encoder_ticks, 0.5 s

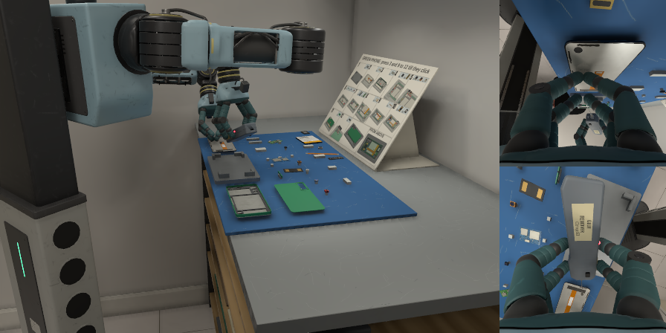R joints 85 37 -91 116 87 -103 -80, 373 -139 101, -8 -24 -97, -94 35 -1, 31, tips 19 -24 131, 19 24 130, -19 26 131, -19 -25 130. L joints 64 25 -73 68 -74 86 -2, 470 42 42, -40 -50 -77, 78 -63 1, 0, tips 18 8 130, 19 -7 129, -19 -8 130, -19 9 131. Torso joints 711. Base. Camera -466 -881 401, 72 60 -33, 64 -77 -1
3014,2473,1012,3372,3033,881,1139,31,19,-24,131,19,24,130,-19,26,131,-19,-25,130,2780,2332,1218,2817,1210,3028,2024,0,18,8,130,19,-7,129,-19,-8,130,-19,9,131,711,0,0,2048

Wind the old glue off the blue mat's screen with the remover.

3015,2472,1013,3370,3034,880,1138,17,19,-5,124,18,-8,114,-20,-4,120,-20,7,117,2777,2329,1216,2812,1209,3027,2022,2,19,9,131,19,-9,130,-19,-8,131,-19,9,131,710,0,0,2048
